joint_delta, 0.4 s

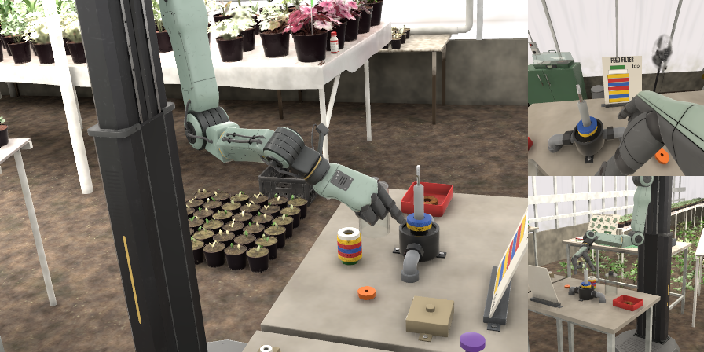R joints 33 2 100 38 -68 -3, 580 -119 138, 22 53 -82, 93 -37 1, 75, tips 19 -8 149, 19 118 150, 8 52 89, -13 49 79. Torso joints 812. Base. Camera 974 -1481 815, -41 83 -37, 91 40 -9

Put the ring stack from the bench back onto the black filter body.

R660469410679461349499t500500500i500501499m500500500r500500500 B500500500
